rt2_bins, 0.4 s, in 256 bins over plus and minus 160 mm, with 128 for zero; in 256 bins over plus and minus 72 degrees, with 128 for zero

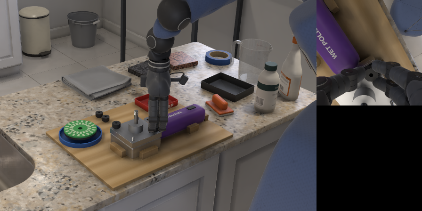R 622 -26 1007, 0 1 -100, -80 59 1, 9, tips 0 -17 176, 15 13 177, -15 17 177. Base. Camera -369 880 1784, 65 -60 -47, -66 -75 4

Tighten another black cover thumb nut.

0 128 128 136 128 127 129 229 128 108 136 128 142 132 128 145 134 128 128 128
